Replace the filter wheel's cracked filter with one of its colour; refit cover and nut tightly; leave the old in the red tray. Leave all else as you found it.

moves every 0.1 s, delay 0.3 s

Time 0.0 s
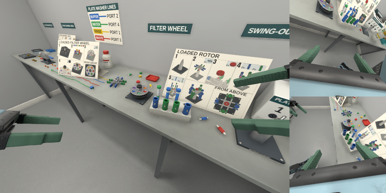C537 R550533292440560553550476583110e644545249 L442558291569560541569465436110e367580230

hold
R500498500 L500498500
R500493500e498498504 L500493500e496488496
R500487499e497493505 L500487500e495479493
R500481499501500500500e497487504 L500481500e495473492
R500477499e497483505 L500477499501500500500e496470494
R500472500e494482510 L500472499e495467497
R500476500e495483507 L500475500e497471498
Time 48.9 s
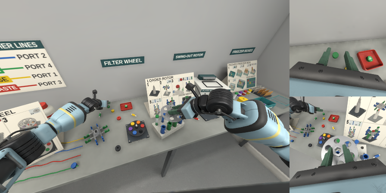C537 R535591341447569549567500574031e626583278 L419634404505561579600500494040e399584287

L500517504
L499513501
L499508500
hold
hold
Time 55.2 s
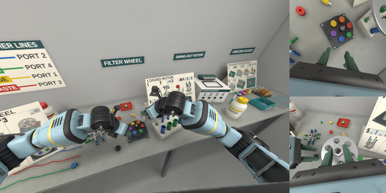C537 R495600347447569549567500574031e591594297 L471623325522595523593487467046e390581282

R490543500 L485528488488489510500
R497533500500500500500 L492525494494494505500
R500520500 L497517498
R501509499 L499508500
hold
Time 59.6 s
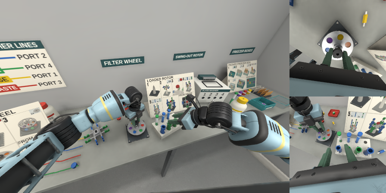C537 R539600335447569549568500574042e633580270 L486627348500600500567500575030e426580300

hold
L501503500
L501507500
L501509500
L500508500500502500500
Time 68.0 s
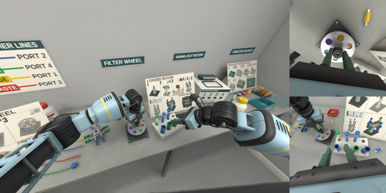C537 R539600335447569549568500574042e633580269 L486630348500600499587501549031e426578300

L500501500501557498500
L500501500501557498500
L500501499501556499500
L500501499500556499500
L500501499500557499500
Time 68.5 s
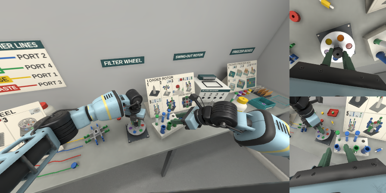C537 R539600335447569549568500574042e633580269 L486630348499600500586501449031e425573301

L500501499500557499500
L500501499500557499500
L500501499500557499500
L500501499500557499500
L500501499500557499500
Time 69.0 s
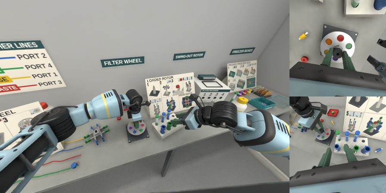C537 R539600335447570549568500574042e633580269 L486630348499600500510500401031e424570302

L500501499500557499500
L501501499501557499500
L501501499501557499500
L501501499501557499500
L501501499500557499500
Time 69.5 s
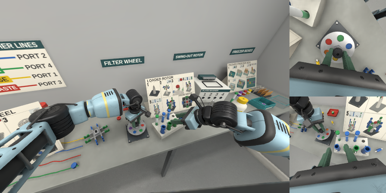C537 R539600335447570549568500574042e633580269 L486630348499600500413499451031e424567303

L501501499500557498500
L501501499500557498500
L501501499500552498500
L501501499500532499500
hold
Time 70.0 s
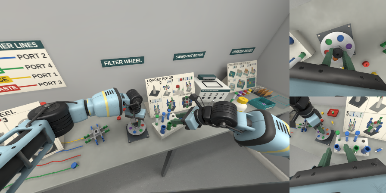C537 R539600335447569549568500574042e633580269 L486630348499600500413499550031e425565303

hold
L500500500500500500500
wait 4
L500500500500500500510
L500500500500500500508
hold
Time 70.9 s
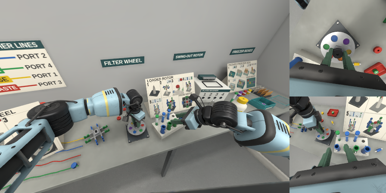C537 R539600335447569549568500574042e633580269 L486630348499600500424499565031e425564303

hold
L500500500500490499500
L501501499500470499500
L501501499499454500500
L500500500499448500500
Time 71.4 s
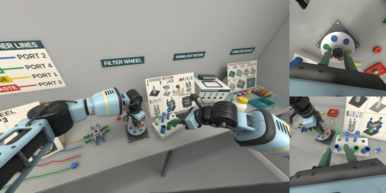C537 R539600335447569549568500574042e633580269 L486630348500600500417500556039e424564303

L500500500499447500500
L500501500499448501500
L500501500499448501500
L500500500500448501500
L500500500500447501500
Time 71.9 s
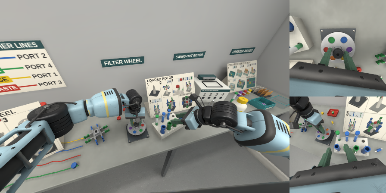C537 R539600335447569549568500574042e633580269 L486631348500600500403500475039e424566303

L500500500500447500500
L500500500499447500500
L500500500499448500500
L500500500500448501500
L500500500500448501500
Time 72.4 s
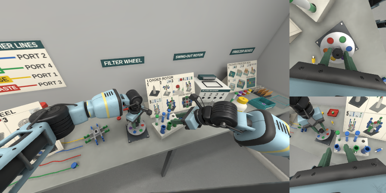C537 R539600335447569549568500574042e633580269 L486631348500600500466500406039e424568303

L500500500499448500500
L500500500499448500500
L500500500499447501500
L500500500500447501500
L500500500500447501500
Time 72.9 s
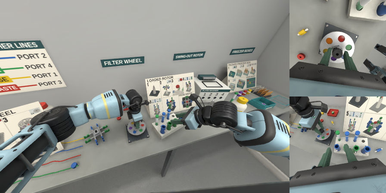C537 R539600335447569549568500574042e633580269 L486631348500600500558500418039e424571302

L500500500499448500500
L500500500499448500500
L500500501500447501500
L500500501500447501500
L500500500499448500500
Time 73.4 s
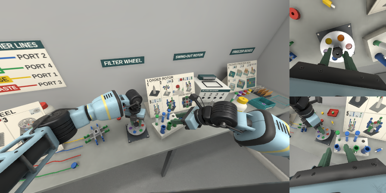C537 R539600335447569549568500574042e633580269 L486631347500600500600500502039e425574301

L500500500499448500500
L500500500499448500500
L500500500500457501500
L500500500500477501500
hold
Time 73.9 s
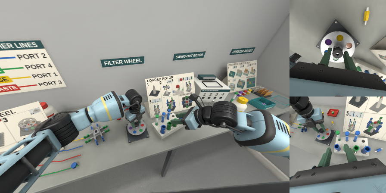C537 R539600335447569549568500574042e633580269 L486631348500600500548500588039e425577300

hold
L500500500500500500461
hold
L500500500
hold
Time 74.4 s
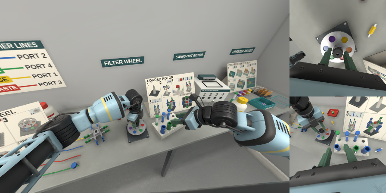C537 R539600335447569549568500574042e633580269 L486631348500600500537500593032e426578300

L500500500500511499500
L500500500500533499500
L500500500501550500500
L500500500501556499500
L500501500501557499500
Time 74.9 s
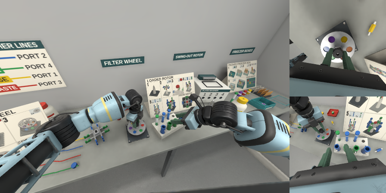C537 R539600335447569549568500574042e633580269 L486631348500600499556501583030e426577300

L501501500501557499500
L501501500501557498500
L501501500501557498500
L501501500501557498500
L501501499500556498500
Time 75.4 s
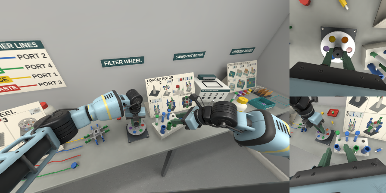C537 R539600335447569549568500574042e633580269 L486631348499600500600501493030e425573302

L501501499500556498500
L501501499500557498500
L501501499500558498500
L501501499500557499500
L501501499500557499500
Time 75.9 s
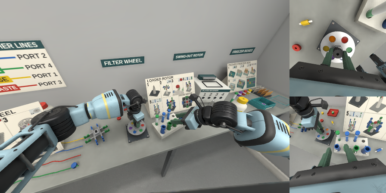C537 R539600335447570549568500574042e633580269 L486631348499600500535501406030e425570302

L501501499500557499500
L501501499500557499500
L501501499500557499500
L501501499500557498500
L501501499500557498500
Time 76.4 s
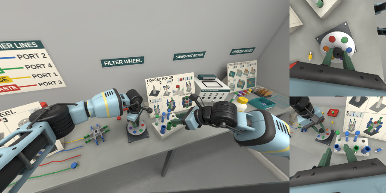C537 R539600335447570549568500574042e633580269 L486630348499600500445499417030e425567303

L501501499501557498500
L501501499501557498500
L501501499500557498500
L501501499500557498500
L501501499500547498500
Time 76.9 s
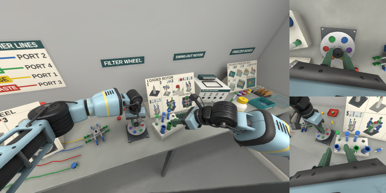C537 R539600335447569549568500574042e633580269 L486631348499600500400499506030e425565303

L501501499499525499500
L501501499499507499500
hold
hold
L501501499499500499510
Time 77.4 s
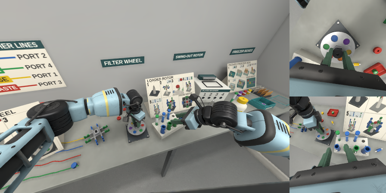C537 R539600335447569549568500574042e633580269 L486631348499600501424499565030e425564304

L501501499499500499509
hold
L500500500
L500500500500489500500
L500500500500468500500
L500500500499451500500
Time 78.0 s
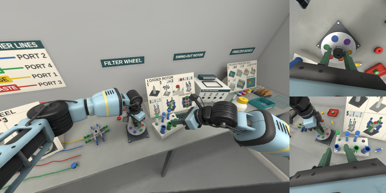C537 R539600335447569549568500574042e633580269 L487631348500600500424500565039e425564304

L499500500499445500500
L499500500499444501500
L500500500499444501500
L501500500500445501500
L500500500500445501500
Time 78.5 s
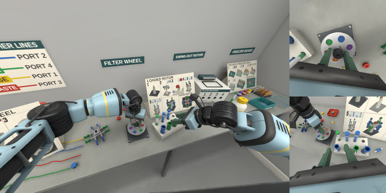C537 R539600335447569549568500574042e633580269 L486631348500600500400500499039e424565303

L500500500499444500500
L500500500499444500500
L500500501500444501500e500508498
L500500500500444501500
L500501500499444500500
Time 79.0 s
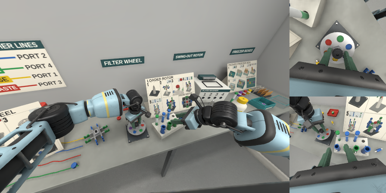C537 R539600335447569549568500574042e633580269 L487631348500600500449500414039e424567303

L500500500499445500500
L499500500499445501500
L500500500500444501500
L500500500500444500500
L500500500499444500500
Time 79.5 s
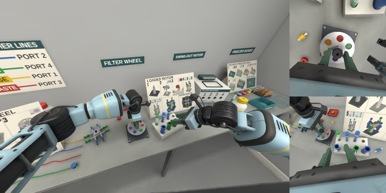C537 R539600335447569549568500574042e633580269 L486631347500600499556500417039e425571302

L500500500499445501500
L500500500499445501500
L500500501500444501500
L500500500500444500500
L500501500499455500500
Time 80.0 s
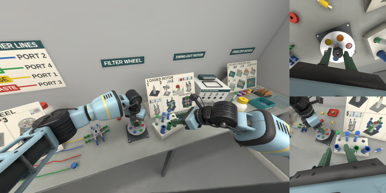C537 R540600335447569549568500574042e633580269 L487631347500600500600500495039e425574301

L500500500499476500500
hold
hold
L500500500500500500461
hold
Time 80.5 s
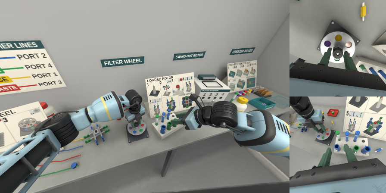C537 R539600335447569549568500574042e633580269 L486631348500600500578500563039e425576300

hold
hold
L500500500500510500500
L500500500501530500500
L500501500501546500500
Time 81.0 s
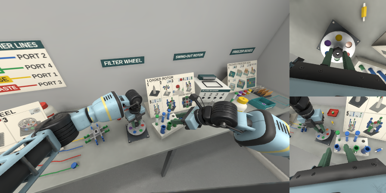C537 R539600335447569549568500574042e633580269 L486631347500600500578500563031e425576300

L500501500501551500500
L500501500501552499500
L501501500501552499500
L501501500501552499500
L501501500501552499500
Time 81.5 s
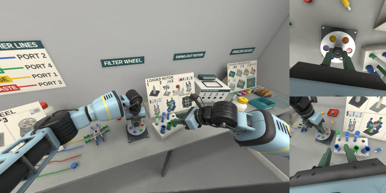C537 R539600335447569549568500574042e633580269 L486631348499600500600501502031e425573301

L501501500500552499500
L501501500500552499500
L501501499500552498500
L501501499500552498500
L501501499500552499500
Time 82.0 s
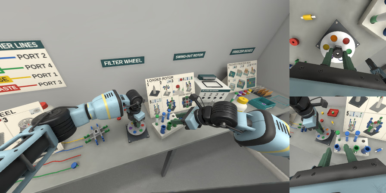C537 R539600335447570549568500574042e633580269 L486631348499600500551501414031e425570302

L501501499500552499500
L501501499500552499500
L501501499500552499500
L501501499500552499500
L501501499500552498500
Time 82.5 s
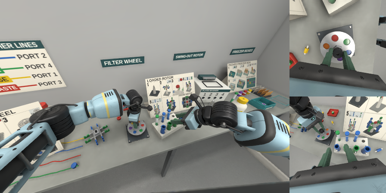C537 R539600335447570549568500574042e633580269 L486631348499600500468500405031e425567303

L501501499500552498500
L501501499501552498500
L501501499501543499500
L501501499500523499500
hold
